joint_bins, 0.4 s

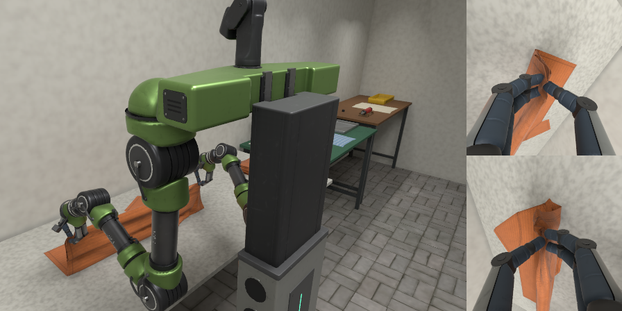R joints 25 3 115 30 -64 147, 570 -371 970, 37 1 -93, -92 -12 -37, 0, tips 0 -7 142, 12 9 145, -12 8 144. L joints 0 -2 121 -13 -60 -159, 569 244 971, 36 0 -93, 89 31 35, 0, tips 0 7 142, 12 -8 144, -12 -9 144. Torso joints 655. Base. Camera -470 651 1670, 59 -72 -36, -76 -65 3

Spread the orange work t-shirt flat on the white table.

138 102 133 144 147 109 0 128 128 128 128 128 128 128 128 128 130 98 133 129 161 129 0 128 128 128 128 128 128 128 128 128 128 128 128 128
